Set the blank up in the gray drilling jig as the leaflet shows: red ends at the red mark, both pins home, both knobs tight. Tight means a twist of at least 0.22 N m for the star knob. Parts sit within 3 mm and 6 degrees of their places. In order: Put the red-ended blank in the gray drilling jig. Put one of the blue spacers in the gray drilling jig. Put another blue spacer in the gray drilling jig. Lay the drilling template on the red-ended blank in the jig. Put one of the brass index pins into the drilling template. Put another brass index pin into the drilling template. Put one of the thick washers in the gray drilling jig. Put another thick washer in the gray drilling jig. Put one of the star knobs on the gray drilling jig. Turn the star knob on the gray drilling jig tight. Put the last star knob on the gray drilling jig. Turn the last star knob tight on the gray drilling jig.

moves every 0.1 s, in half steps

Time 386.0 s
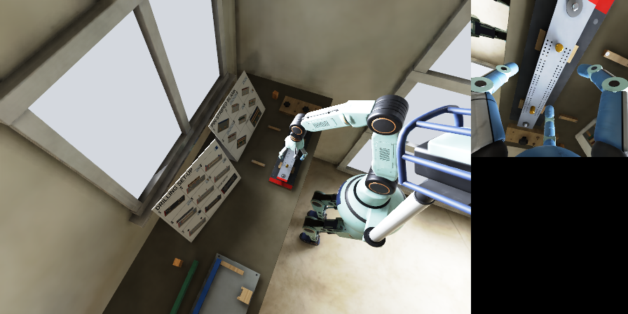C562 R567783410500600499415500552100t500438647i548528647m451528647e621662374

R537500601501472498500t500508500i490494500m511494500
R540502600503472499500t500508500i490494500m511494500
R539502602502472501500t500509500i490494500m510494500
R540500600502470501500t500509500i490494500m510494500
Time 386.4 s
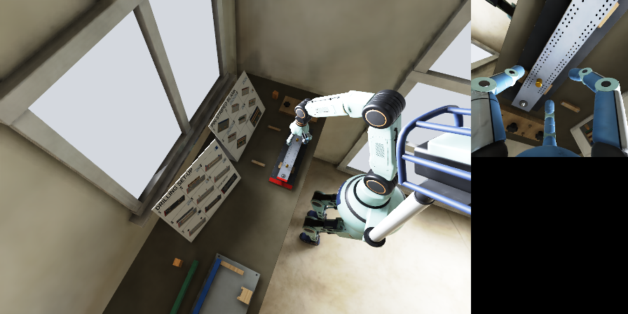C562 R576783431500600499406500533074t500448647i536521647m464521647e621665383

R538500599501470498500t500511500i490494500m510494500
R539502602501470498500t500512500i496498500m504497500
R539502602502472501500t500512500i496498500m504498500
R539500602502472501500t500511500
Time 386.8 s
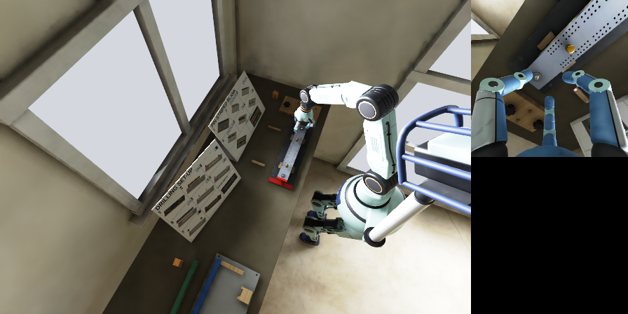C562 R585783453500600499401500512052t500463647i528516647m472516647e621669394

R540500600502472501500t500502500i494497499m506497499
R538502599502474501500t500504500i499499500m501499500
R537502601502476501500t500503499i496498499m504498499
R537504596501476498500t500503500i501501500m499501500
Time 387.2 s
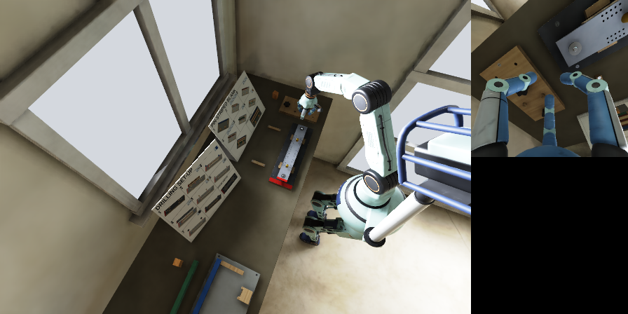C562 R593783475499600499400499492042t500469646i524514646m475514646e622676406

R535508591501478498500
R530514578502484501500
R521522554502488501500
R513526530502492501500
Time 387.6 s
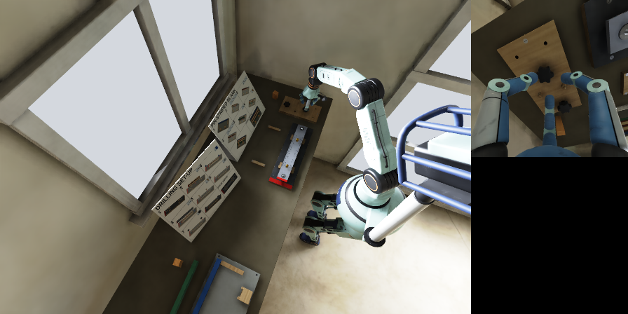C562 R600786492500600499402499478043t500470647i525515646m475515646e624685418

R505522513
R500516504
R498512499
R499508497
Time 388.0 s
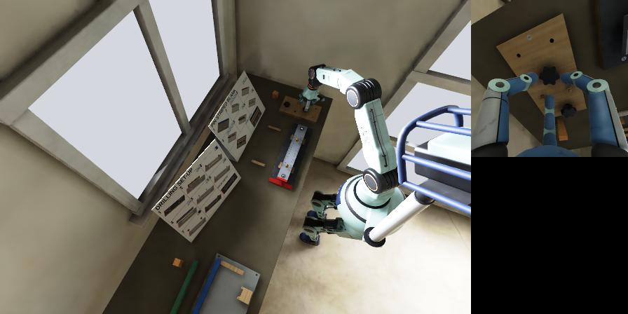C562 R601790494499600500403499477043t500470647i525515646m475515646e624688420

R500504500500498500500
R500502500
hold
R500500500
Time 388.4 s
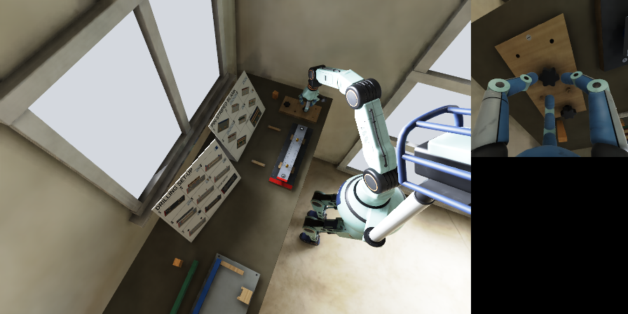C562 R601791494499600500403499476043t500470647i525515646m475515646e624688420

hold
hold
R503512499501502498500
R503524497
R501528498
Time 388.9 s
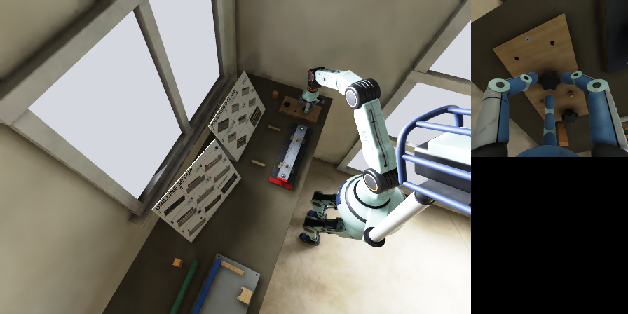C562 R601794493500600500403500477043t500470647i525515646m475515646e623689421

R500524500
R500518500
R500510500
hold
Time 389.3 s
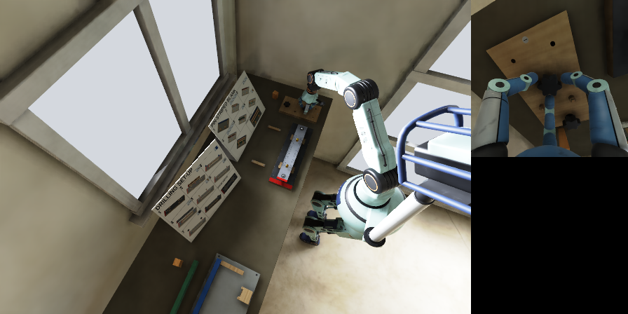C562 R601797493500600500403500477043t500470647i525515646m475515646e623690422

hold
Rt500505500i497498500m503498500
hold
Rt500505500i497498500m503498500
Rt500505500i497498500m503498500
Rt500501500i497498500m503498500
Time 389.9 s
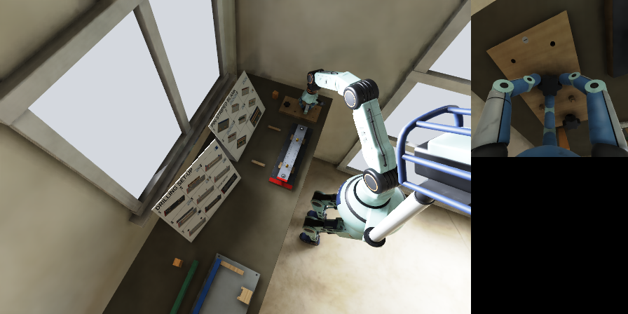C562 R601797493500600500403500477035t500476647i523513647m478513646e623690422

Rt500501499i500499500m500499500
Rt500506497i494496497m506496497
Rt500512495i488493494m512493494
Rt500514494i484491492m516491492
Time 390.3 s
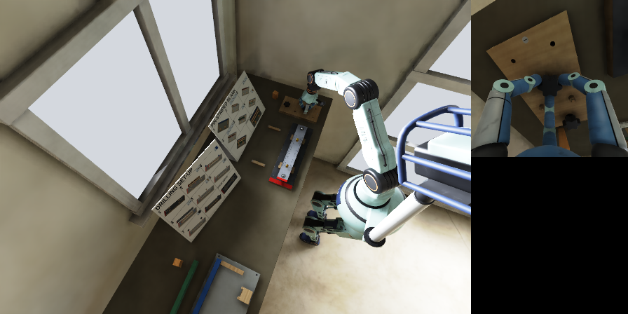C562 R601797493500600500403500477032t500477646i521513646m479512646e623690422

Rt500513495
Rm515491493
hold
Ri485490493
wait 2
R500474500500498500500
R500450496500492500500
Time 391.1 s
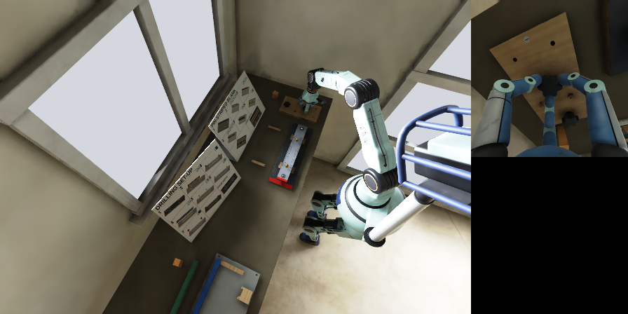C562 R601793493500600500403500475032t500477646i521513646m479512645e623689421

R495440478500468500500
R488448459500442500500
R481462445499426502500
R479478435497418501500
